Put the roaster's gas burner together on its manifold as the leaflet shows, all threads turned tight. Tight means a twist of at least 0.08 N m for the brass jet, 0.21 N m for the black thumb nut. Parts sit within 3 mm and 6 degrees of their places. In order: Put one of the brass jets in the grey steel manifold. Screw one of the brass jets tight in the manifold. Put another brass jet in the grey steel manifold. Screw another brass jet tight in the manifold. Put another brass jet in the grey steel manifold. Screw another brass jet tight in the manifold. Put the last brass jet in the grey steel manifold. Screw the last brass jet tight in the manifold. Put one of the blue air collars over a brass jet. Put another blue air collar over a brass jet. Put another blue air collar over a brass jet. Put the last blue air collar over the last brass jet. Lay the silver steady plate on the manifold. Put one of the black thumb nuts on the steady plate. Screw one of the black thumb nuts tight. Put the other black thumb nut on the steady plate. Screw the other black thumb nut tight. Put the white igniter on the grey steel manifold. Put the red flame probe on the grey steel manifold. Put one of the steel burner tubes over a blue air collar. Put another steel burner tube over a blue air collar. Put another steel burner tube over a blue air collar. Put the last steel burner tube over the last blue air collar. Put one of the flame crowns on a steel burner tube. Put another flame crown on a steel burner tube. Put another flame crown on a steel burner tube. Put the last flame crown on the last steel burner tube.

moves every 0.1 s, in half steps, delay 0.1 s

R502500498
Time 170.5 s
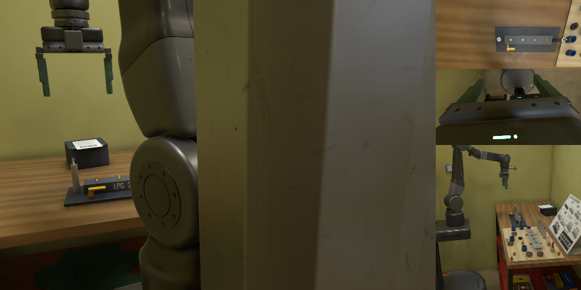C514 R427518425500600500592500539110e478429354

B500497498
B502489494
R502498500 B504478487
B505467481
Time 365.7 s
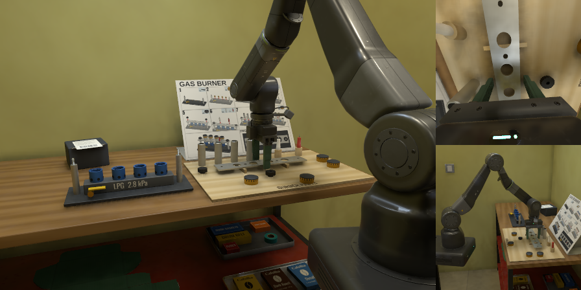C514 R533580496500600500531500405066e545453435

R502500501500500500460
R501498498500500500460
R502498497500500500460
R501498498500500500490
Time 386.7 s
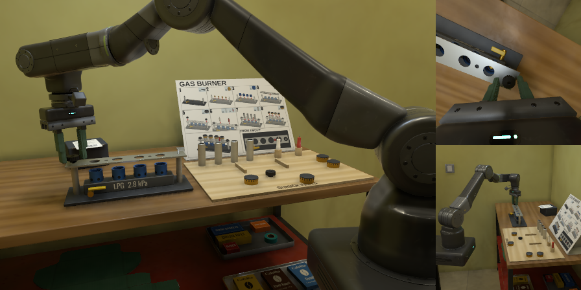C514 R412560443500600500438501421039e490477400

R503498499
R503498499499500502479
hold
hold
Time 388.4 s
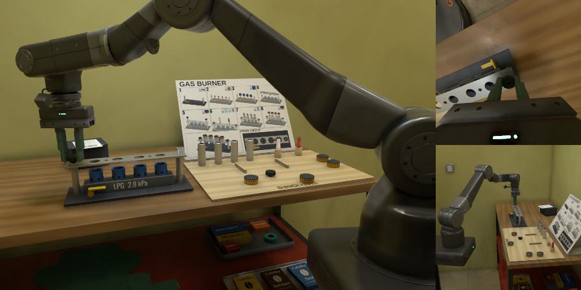C514 R411560443500600500400500509027e490477400

R504498500500600500500
R504498500500602500500
R504498500500602500500
R504498500500600500500
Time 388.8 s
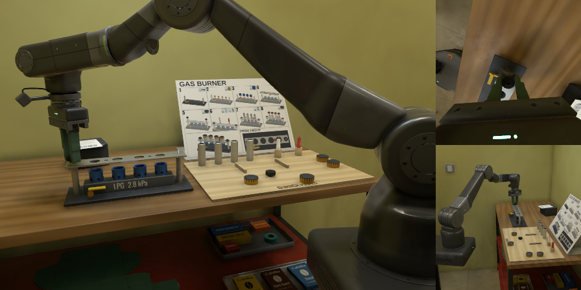C514 R411560443500600500435500576027e490477400

R504498500500600500500
R506498499500600500500
R506498499500602500500
R506498499500602500500
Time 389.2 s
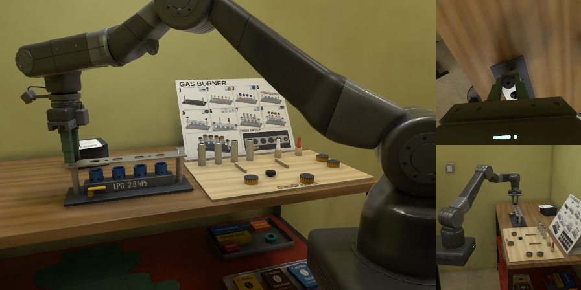C514 R411560443500600500505500600027e490477400

R506498499500600500500
R506498499500600500500
R506498499500600500500
R506498499500600500500
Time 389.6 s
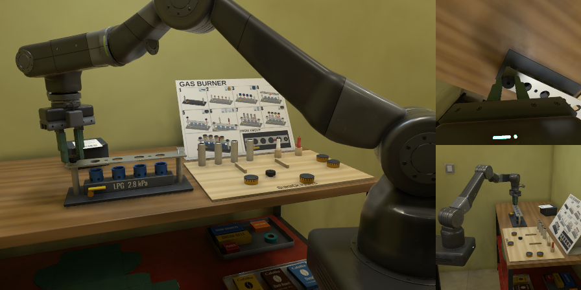C514 R411560444500600500573500568027e490477400

R504498498500600500500
R504498498500602500500
R504498498500602500500
R504498498500600500500
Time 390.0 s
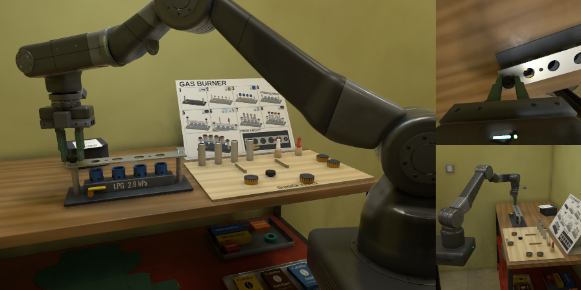C514 R411560444500600500600500498027e490477400

R504498498500600500500
R504498498502600501500
R504498498502600501500
R504498498500600500500
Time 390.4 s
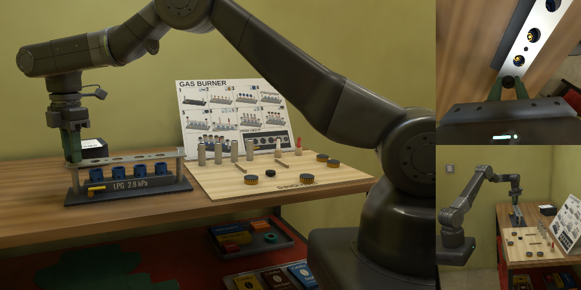C514 R411560444500600500564500423027e490477400

R503498499500602500500
R503498499502594501512
R501498498502558501500
R501498498500520500500
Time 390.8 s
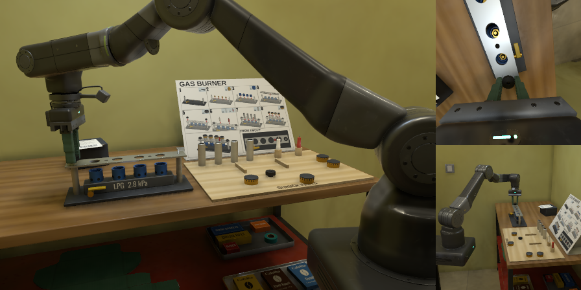C514 R412560443500600500504500400027e490477400

hold
R503498499500492500500
R503498499500456500500
R503498499500420500500
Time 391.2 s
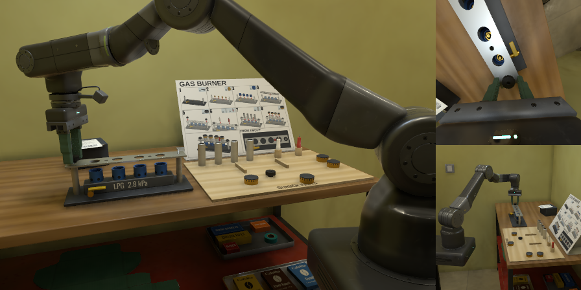C514 R412560444500600500501500400039e490477400

R501498498500404500500
R501498498500400500500
R503498499500398500500
R503498499500398500500
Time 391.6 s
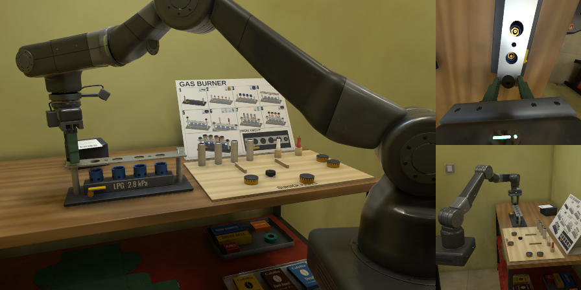C514 R411560443500600500560500420039e490477400

R503498499500400500500
R501498498500400500500
R501498498500400500500
R503498499500400500500
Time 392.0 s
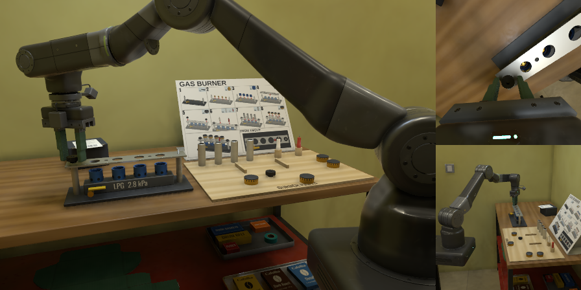C514 R411560443500600500599500485039e490477400

R503500499500400500500
R503498499500400500500
R503498499500400500500
R503498499500398500500
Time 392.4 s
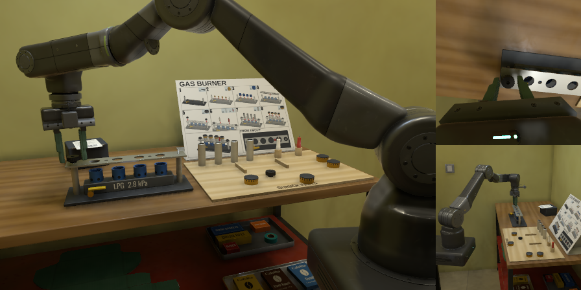C514 R412560443500600500582500557039e490477400

R501498498500398500500
R501498498500400500500
R503498499500400500500
R503498499500400500500
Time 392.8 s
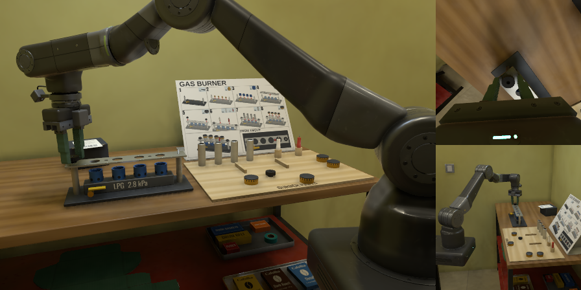C514 R411560443500600500519500598039e490477400

R503498499500400500500
R501498498500400500500
R501498498500400500500
R503498499502400501500
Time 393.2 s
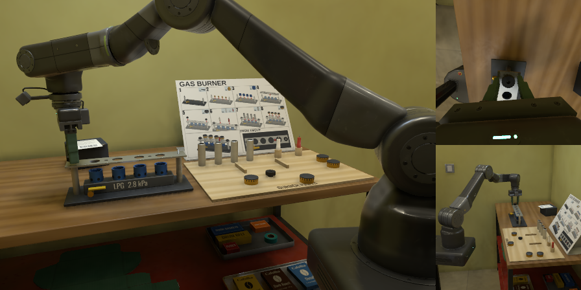C514 R411560444500600500445500584039e490477400

R503498499502400501500
R501498498500398500500
R501500498500398500500
R503500499500400500500
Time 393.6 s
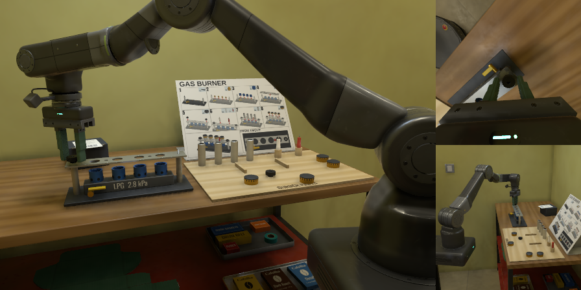C514 R411560443500600500402500522039e490477400

R503496499500400500500
R503496499500400500500
R503498499500400500500
R503500499500406500500
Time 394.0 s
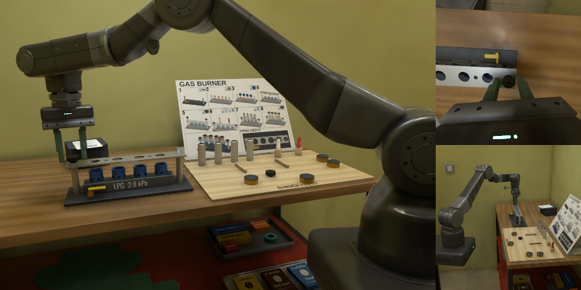C514 R412560444500600500414500448039e490477400

R501500498502442501500
R501498498502480501500
hold
R503498499500500500479
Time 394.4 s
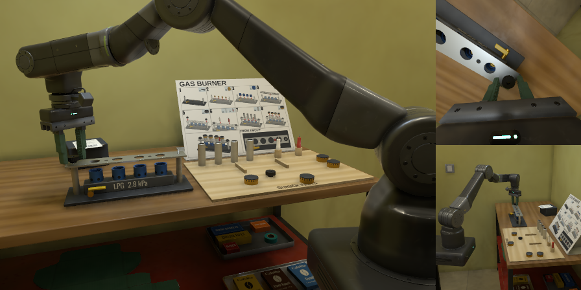C514 R411560443500600501446501416039e490477400

hold
hold
hold
hold
hold
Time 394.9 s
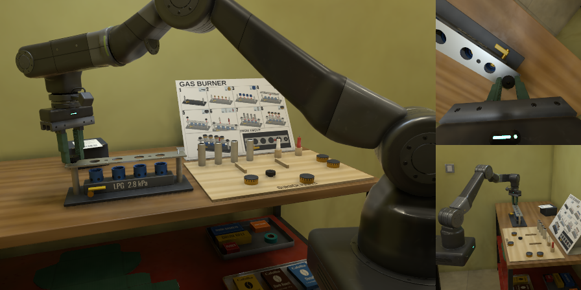C514 R411560443500600501446501416027e490477400

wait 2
R503498499500544500500
R503498499500586500500
R503498499500600500500
R503498499500600500500
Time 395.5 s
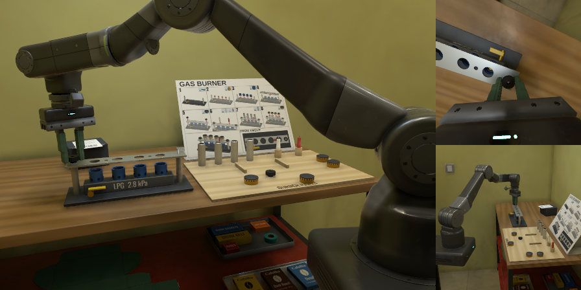C514 R411560443500600500422500437027e490477400

R503498499500600500500
R503498499500600500500
R504498500502600501500
R504498500502602501500
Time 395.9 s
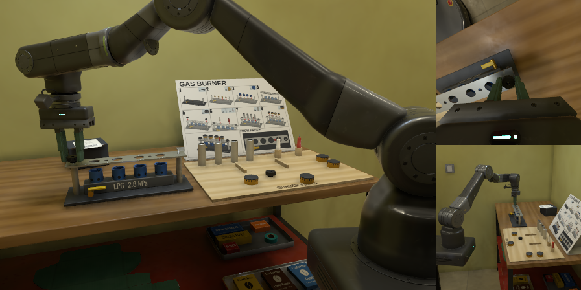C514 R411560443500600500400500509027e490477400

R504498500500602500500
R504498500500600500500
R504498500502600501500
R504498500502600501500
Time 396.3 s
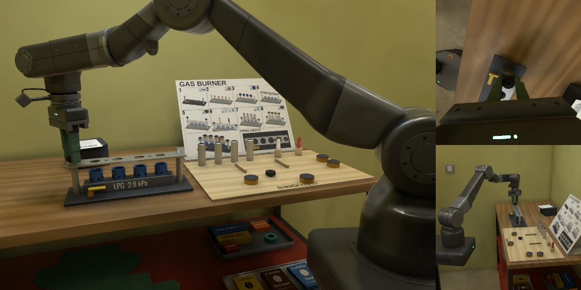C514 R411560443500600500434500575027e490477400

R504498500502602501500
R504498500500602500500
R506498499500600500500
R506498499500600500500
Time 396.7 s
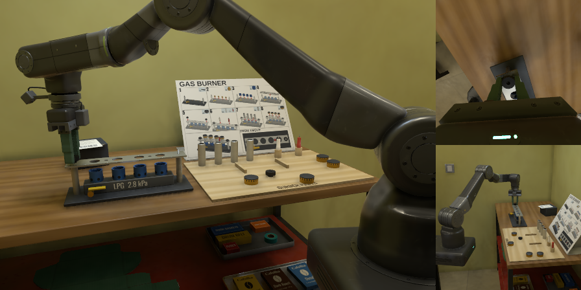C514 R411560443500600500515500599027e490477400

R506498499500600500500
R506498499500600500500
R506498499500602500500
R506498499500602500500
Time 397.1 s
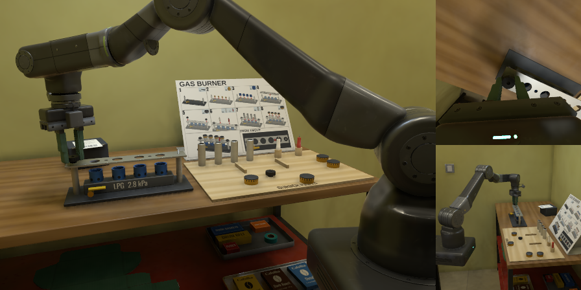C514 R411560444500600500573500568027e490477400

R504498498500600500500
R504498498500600500500
R504498498500600500500
R504498498502600501500
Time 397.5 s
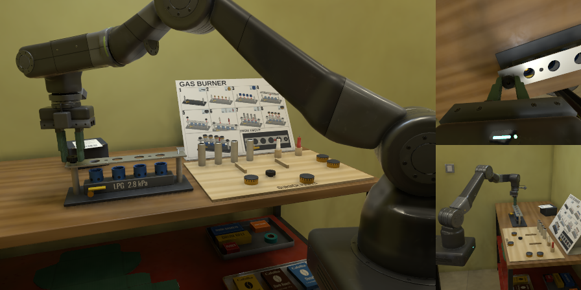C514 R411560444500600500600500498027e490477400

R504498498502600501500
R504498498500600500500
R504498498500602500500
R503498499502602501500
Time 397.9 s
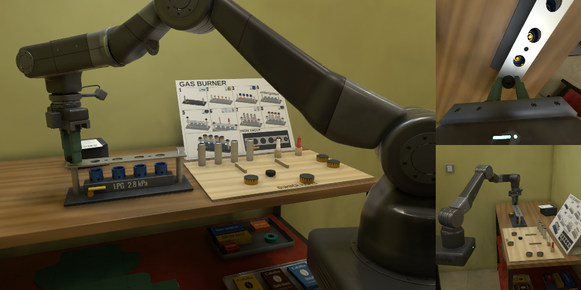C514 R411560444500600500571500429027e490477400

R503498499502600501500
R503498499502592501512
R503498499502558501500
hold
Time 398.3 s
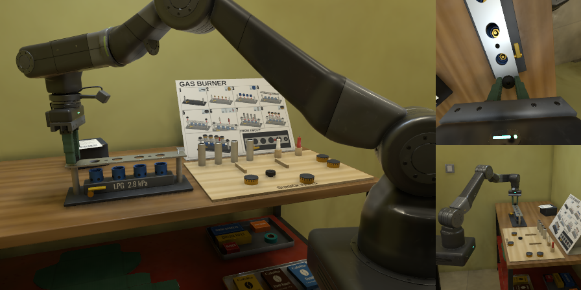C514 R412560443500600500504500400027e490477400

R503498499502504501500
R501498498500494500500
R501498498500456500500
R501498498500418500500
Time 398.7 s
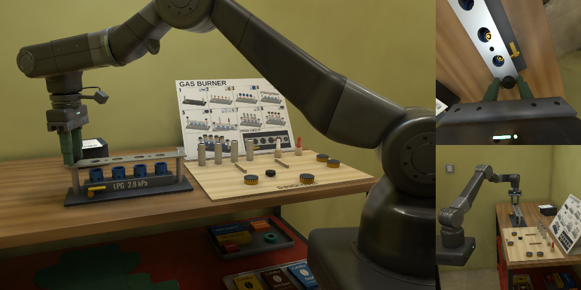C514 R412560444500600500496500400039e490477400

R501498498500402500500
R501498498500400500500
R503498499500400500500
R503498499500400500500
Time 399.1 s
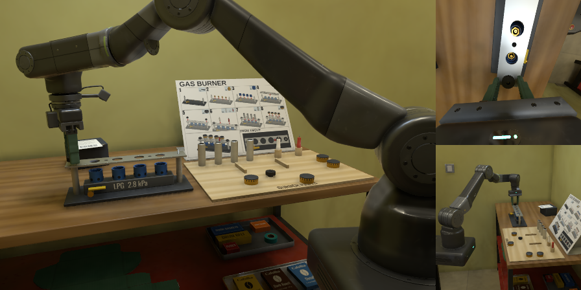C514 R411560443500600500568500426039e490477400

R503498499500400500500
R503498499500400500500
R503498499500400500500
R501498498500400500500
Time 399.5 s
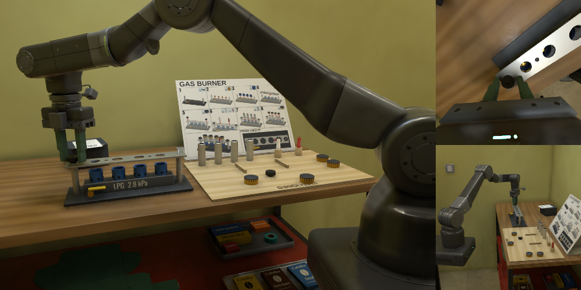C514 R412560443500600500599500484039e490477400

R501498498500398500500
R503498499500398500500
R503498499500400500500
R503498499500400500500
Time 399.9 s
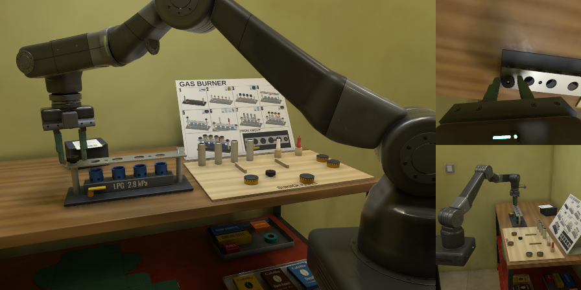C514 R412560443500600500582500558039e490477400

R501498498500400500500
R501498498501400498500
R503498499501400498500
R503500499500400500500
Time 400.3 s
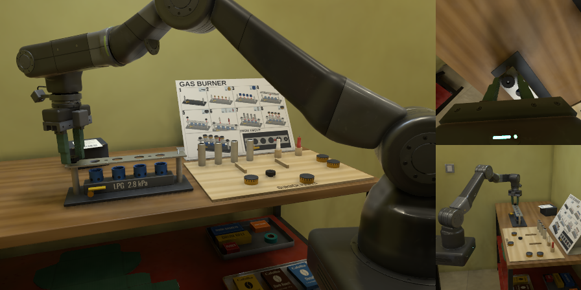C514 R411560443500600500519500598039e490477400

R503498499500400500500
R503498499500400500500
R501498498500398500500
R501498498500398500500
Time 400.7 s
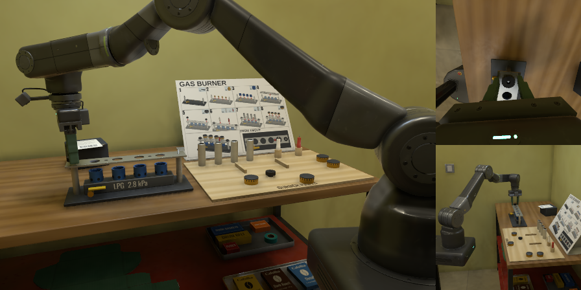C514 R412560443500600500446500584039e490477400

R501498498500400500500
R503498499500400500500
R503498499500400500500
R503498499500400500500
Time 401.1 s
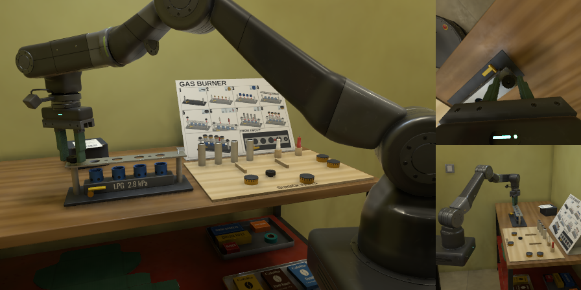C514 R411560443500600500402500522039e490477400

R503498499500400500500
R503498499500400500500
R501498498500400500500
R501498498500406500500
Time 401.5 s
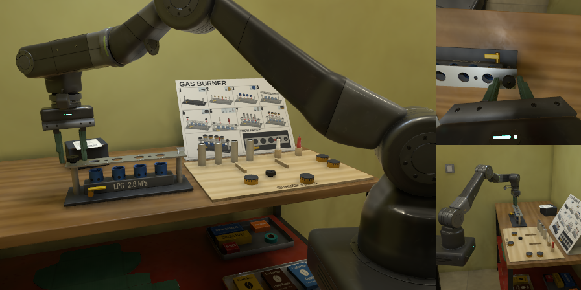C514 R412560444500600500414501448039e490477400

R503498499500442500500
R503498499500480500500
hold
R501498498499500502479
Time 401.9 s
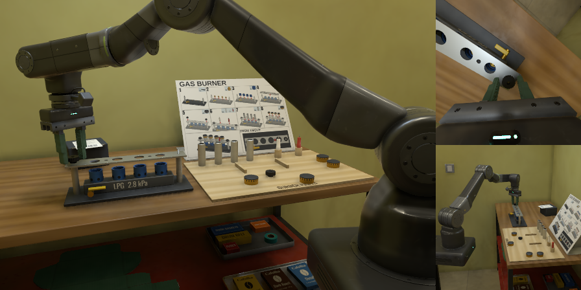C514 R412560443500600500446501416039e490477400

hold
R503498499
hold
hold
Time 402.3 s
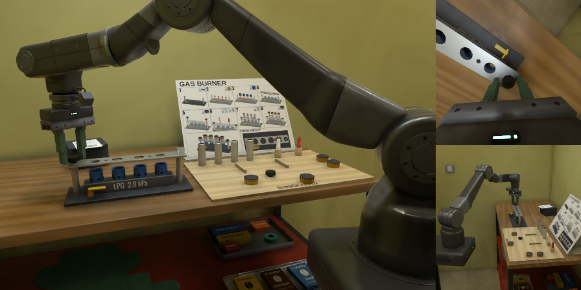C514 R411560443500600500446500416027e490477400

hold
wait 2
R503498499500544500500
R503498499500586500500
R503498499500598500500
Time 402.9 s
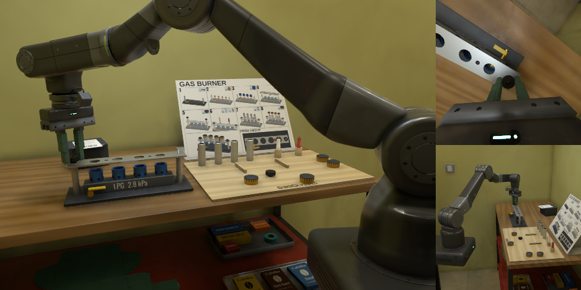C514 R411560443500600500435500424027e490477400

R503498499500600500500
R503498499500602500500
R503498499500600500500
R503498499500600500500
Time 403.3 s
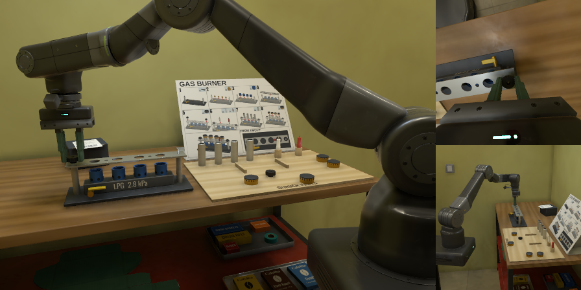C514 R411560443500600500400500490027e490477400

R504498500500600500500
R504498500500600500500
R504498500500602500500
R504498500500602500500
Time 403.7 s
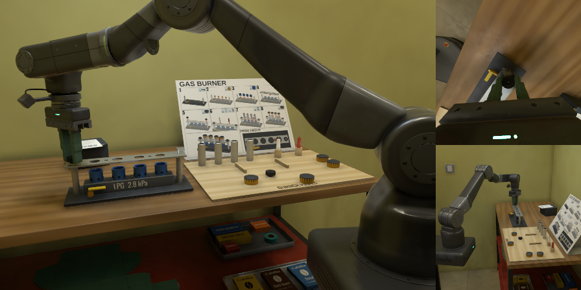C514 R411560443500600500421500561027e490477400

R504498500500600500500
R504498500500600500500
R504498500500600500500
R506498499500602500500
